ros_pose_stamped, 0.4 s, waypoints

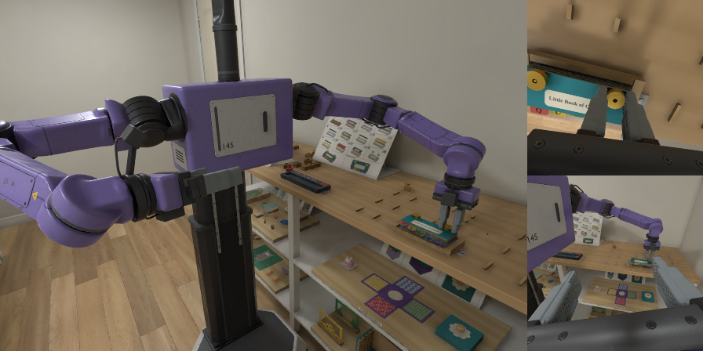R 371 -202 327, -18 98 -7, 95 19 23, 94. L 495 430 59, -1 0 -100, 100 7 -1, 23. Base. Camera 821 -390 505, -79 50 -35, 55 83 -5
right_pose: {position: {x: 0.3712, y: -0.2024, z: 0.3271}, orientation: {x: -0.400, y: -0.612, z: -0.494, w: 0.470}}
right_gripper: {position: 0.0940}
left_pose: {position: {x: 0.4950, y: 0.4299, z: 0.0585}, orientation: {x: -0.682, y: -0.731, z: 0.002, w: 0.002}}
left_gripper: {position: 0.0230}
base: {forward: 0.0000, left: 0.0000, turn_left: 0.000}

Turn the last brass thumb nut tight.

right_pose: {position: {x: 0.3713, y: -0.2022, z: 0.3271}, orientation: {x: -0.400, y: -0.612, z: -0.494, w: 0.470}}
left_pose: {position: {x: 0.4958, y: 0.4305, z: 0.0584}, orientation: {x: -0.966, y: -0.260, z: 0.001, w: 0.003}}
left_gripper: {position: 0.0192}
base: {forward: 0.0001, left: 0.0000, turn_left: 0.000}
